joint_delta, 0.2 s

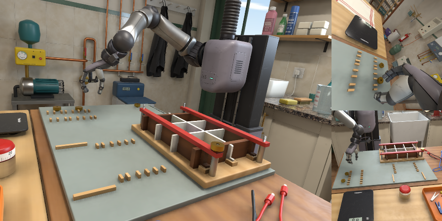R joints 123 17 46 89 86 69 -73, 583 -88 103, -1 0 -100, 76 -65 0, 36, tips 13 15 105, 20 63 106, 5 64 106, -8 34 55. Torso joints 755. Base. Camera 807 693 261, -55 -79 -25, -83 54 12

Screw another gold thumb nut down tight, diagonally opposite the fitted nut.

R432497490352501458401501t499500500i500500500m500501500r500500500 B500500500
